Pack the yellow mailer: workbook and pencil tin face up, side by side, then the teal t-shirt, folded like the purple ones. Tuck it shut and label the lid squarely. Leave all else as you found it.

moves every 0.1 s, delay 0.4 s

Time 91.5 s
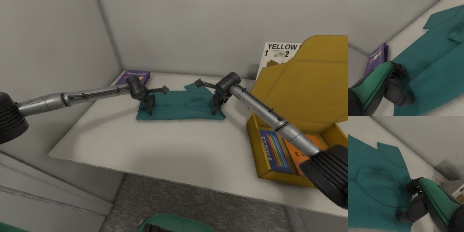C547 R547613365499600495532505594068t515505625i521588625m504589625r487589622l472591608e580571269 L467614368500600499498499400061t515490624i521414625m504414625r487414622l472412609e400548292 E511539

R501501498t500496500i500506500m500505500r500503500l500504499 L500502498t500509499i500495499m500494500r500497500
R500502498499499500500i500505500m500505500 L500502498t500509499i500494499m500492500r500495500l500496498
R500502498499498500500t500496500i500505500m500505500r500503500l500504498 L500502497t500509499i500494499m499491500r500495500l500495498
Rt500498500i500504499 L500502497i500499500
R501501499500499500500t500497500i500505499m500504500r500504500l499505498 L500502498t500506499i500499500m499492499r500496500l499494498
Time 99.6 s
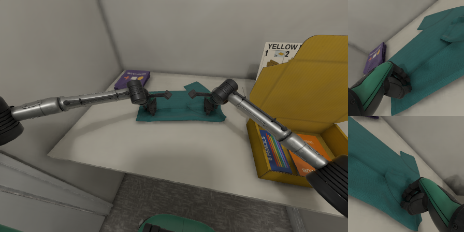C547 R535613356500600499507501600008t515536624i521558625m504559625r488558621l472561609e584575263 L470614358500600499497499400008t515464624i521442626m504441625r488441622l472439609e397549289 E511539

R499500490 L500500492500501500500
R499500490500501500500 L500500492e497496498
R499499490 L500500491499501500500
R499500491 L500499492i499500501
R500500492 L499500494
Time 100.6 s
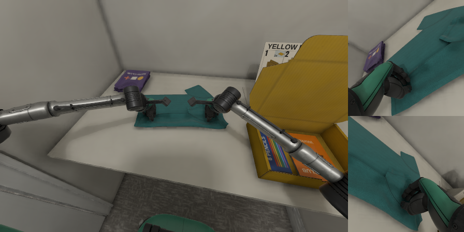C547 R535613347500600500509500600008t515536624i521558625m504559625r488558621l472561609e589577258 L469614350500600499495499400007t515464624i521442626m504442625r488441622l472439609e394548286 E511539

Lm501500501
R499499499t500499500
R499499496 L499500498500501500500
R498500493500501500500 L498500496
R497500489 L497500493500502500500
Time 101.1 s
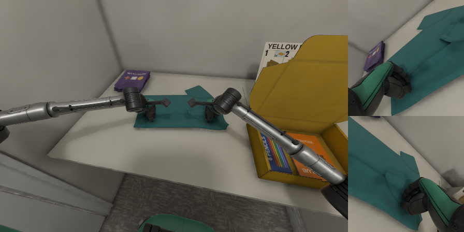C547 R535613346500600500509500600008t515536624i521558625m504559625r488558621l472561609e589577258 L470614350500600499495499400007t515464624i521442625m503442625r488441622l472439609e393548286 E511539

R495500486499502500500 L496500491
R495500485 L496500491500502500500
R495500486500502500500 L496500491500502500500m499499500
R496500486500502500500 L495500491500502500500m499499499
R495500485500502500500 L496500490500502500500
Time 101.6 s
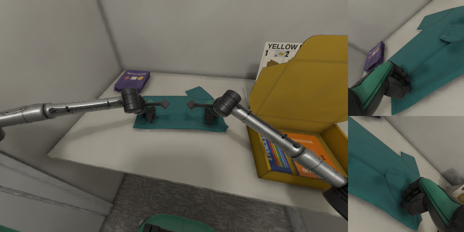C547 R533613341500600499512501599008t515535624i521558625m504559625r488558621l472561609e590578256 L468614347500600499492499400007t515464624i522442625m504442626r488441622l472439609e392548285 E511539

R495500485500502500500 L496500490500502500500
R494500485 L496500490
R495500485499502500500 L496500491500502500500i499500501
R495500486 L496500491m501501501
R495500486500502500500e503501497 L496500491500502500500t499501500
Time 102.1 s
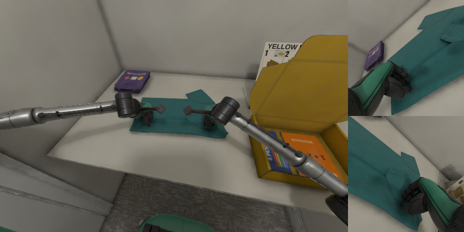C547 R531613334500600500515500599008t515535624i521558625m504559625r488558621l472561609e591580253 L466614342500600499488499401008t515464624i522442625m503441625r488441622l472439609e388547281 E511539

R495500485500502500500 L496500491500502500500
R495500485500502500500 L496500491500502500500
R495500485 L496500491500502500500
R496500487500502500500 L496500492i500500499
R496499489 L497500492499501500500m499500499
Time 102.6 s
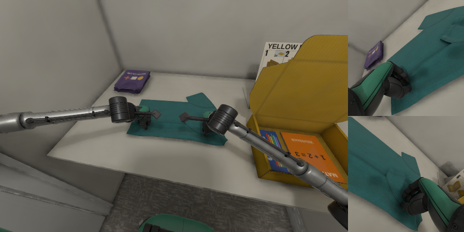C547 R528613325500600500519500598008t515535624i521559625m504559625r488558621l472561609e591581251 L464614337500600499485499401008t515465624i521442626m504442626r488441622l472439609e385546277 E511539

R497500491499501500500 L498501494499501500500
R498500494 L498500496500501500500
R499500497
hold
hold
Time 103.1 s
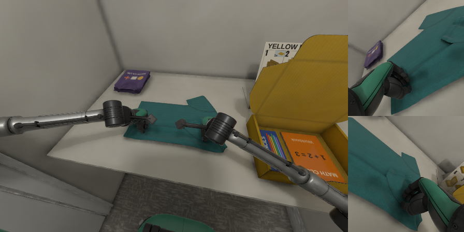C547 R526613319500600499521501598008t515535624i521559625m504559625r488558621l472561609e591583249 L462614333500600499482499402008t515465624i521442625m504442625r488441622l472439609e382545274 E511539

hold
R500492501t500499500i500501500r500501500l500501500 L500493501500499500500t500501500i500499501m501499501r500499500l500499500
R500484502t500497500i500503500m500502500r500503500l500503500 L499486502500497500500t500503500i500497501m501497501r500497500l500497500
R500480507 L498482505500494500500
R502482512500501500500t500497500i500503500m500503500r500503500l500503500 L498483508500492500500m500498500
R503487520r500502500 L497487514500490500500t500502500i500498500m500498500r500498500l500498500
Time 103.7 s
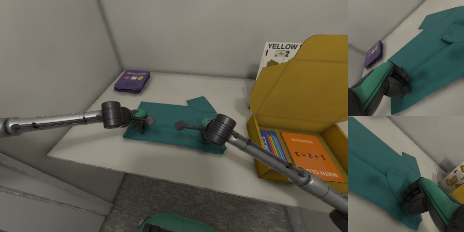C547 R526611319500600499521501598009t515535624i521559625m504559625r488559621l472561609e591583249 L462612333500600499483499401009t515465624i521441625m504441625r488441622l472439609e382545273 E511539

R503491527500501500500t500498500i500502500m500503500r500503500l500502500 L496492518500488500500r500498500
R503494533r500502500e492490517 L495495522500488500500t500502500i500498500m500498500r500498500l500498500e509498513
R504495536501501500500t500498500i500502500m500502500r500502500l500502500 L494496524500489500500m500498500r500498500
R504497537 L494497525500490500500t501502500i500498500m500498500r500498500l501498500
R504498537500501500500t500497500i500502500m500502500r500502500l500502500 L495498525500490500500
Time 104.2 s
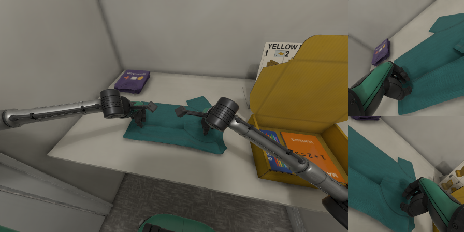C547 R527604329500600499522502597017t515531624i521563625m504563625r488563621l472565609e588580255 L460605340500600499501499400016t514469624i521438626m504438626r488437622l472435609e384544276 E511539

R504498537 L495498525500490501500t500502500i500498500m500498500r500498500l500498500
R504498537501501500500i500502500m500502500r500502500l500502500 L495499525501490501500t500502500l500498500
R505500537t501499500 L496499524501489500500t500502500i500498500m500498500r500498500l500498500
R505501537502501500500t501499500i500502500m500502500r500502500l500502500 L496500524501489500500t500502500
R505502536i500501500r500501500 L496501525501489501500i500498500m500499500l500499500
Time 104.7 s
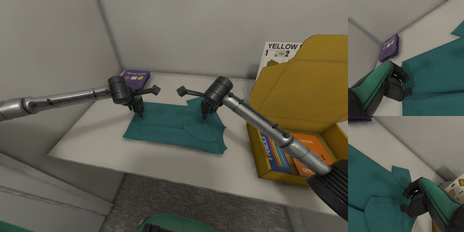C547 R529602347500600498523502597022t514528624i521565625m504565625r488566621l472568609e582575265 L458604352500600498518498402020t515471624i521435626m504435626r488435622l473433609e389544283 E511539

R505504536502501499500t500498500i500501500r500501500 L497503525501489501500t500502500m500499500r500499500l500499500
R505506536e480484515 L497504525501488501500t500501500l500499500
R504508535i500501500m500501500r500501500l500501500e478483515 L497505524502488501500t500501500i500499500m500499500r500499500l500499500
R504508532502501500500 L498505522502490500500l500499500
R504508527 L499506518501491500500
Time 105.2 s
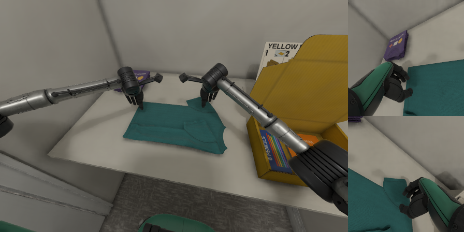C547 R531604369500600499525501597026t515527624i521567625m504568625r487568621l472570609e572569273 L455605367500600499540499408026t515474624i521433626m504433626r488433622l473431609e397546290 E511539

R504506521 L499504514501493500500e513500509
R503505514 L499503509501496501500
R501502507 L499500505501498501500
hold
R500500500
